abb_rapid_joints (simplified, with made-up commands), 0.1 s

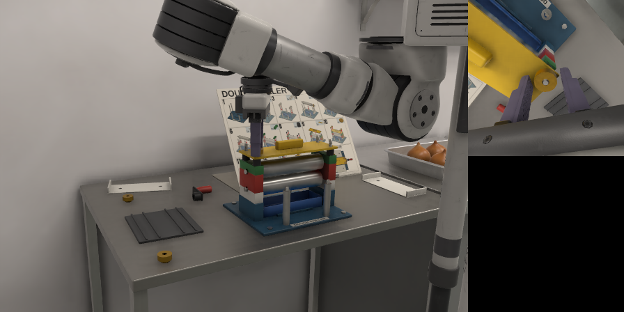R joints -47 109 77 139 -112 -84 -102, 511 -139 173, 0 -1 -100, -15 99 -1, 37. Torso joints 687. Base. Camera 266 776 400, 30 -92 -25, -95 -31 0
MoveAbsJ [-46.8,108.5,77.2,138.7,-111.9,-83.9,-101.7], v10, fine, tool0;
g_MoveTo 37.0;
Set_torso [686.9];
Set_base [0.0,0.0,0.0];

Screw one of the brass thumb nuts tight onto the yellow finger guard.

MoveAbsJ [-46.8,108.3,77.2,138.6,-111.8,-84.1,-100.7], v10, fine, tool0;
g_MoveTo 0.0;
